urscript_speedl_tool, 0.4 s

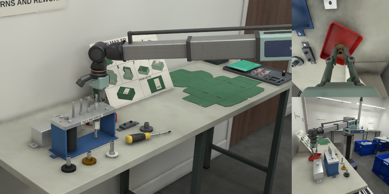R -158 739 1707, 0 100 0, -73 0 68, 19. Camera 1581, 2 38 93, 100 -5 0

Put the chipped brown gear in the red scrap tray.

speedl(in_tool([0.001, 0.000, 0.054, 0.00, 0.00, 0.00]), a=5)
rq_move(212)
